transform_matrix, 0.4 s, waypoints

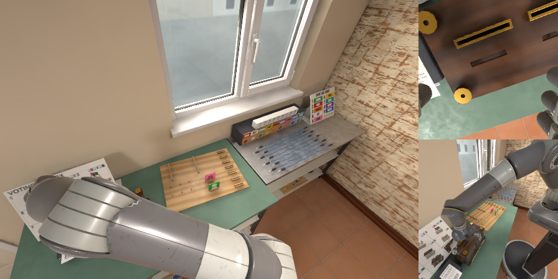R 344 582 217, 0 -4 -100, -8 -100 4, 131, tips 0 -80 176, 30 76 178, 0 75 178, -30 75 178. Base. Camera 21 144 963, 71 -11 -70, -15 -99 0
matrix: 0.997 -0.077 0.000 0.344 -0.077 -0.996 -0.041 0.582 0.003 0.041 -0.999 0.217; gripper: 0.131; thumb: 0.000 -0.080 0.176; index: 0.030 0.076 0.178; middle: 0.000 0.075 0.178; ring: -0.030 0.075 0.178
base: 0.000 0.000 0.000

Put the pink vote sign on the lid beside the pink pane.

matrix: 0.998 -0.067 -0.001 0.379 -0.067 -0.997 -0.042 0.515 0.002 0.042 -0.999 0.216; gripper: 0.104; thumb: 0.000 -0.068 0.176; index: 0.030 0.058 0.178; middle: 0.000 0.057 0.178; ring: -0.030 0.055 0.178
